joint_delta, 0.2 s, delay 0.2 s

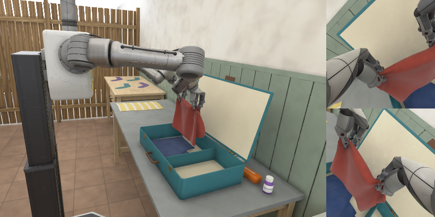R joints 81 42 -97 99 37 -45 79, 720 -26 316, 8 4 -100, 91 41 9, 3, tips 16 35 134, 26 54 136, 5 55 136, -11 51 130. L joints 68 50 -83 105 32 -67 89, 722 151 315, 9 1 -100, -99 -4 -9, 2, tips 16 -34 134, 25 -52 135, 7 -53 136, -12 -53 133. Torso joints 909. Base. Camera 57 -1065 685, 38 87 -30, 92 -38 5

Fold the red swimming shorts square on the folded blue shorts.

R463473498445462527499497t507547476i492473485m501485491r500496498 L473470489444461536506498t507452475i491525486m498515491r500502499 T499 B500500500
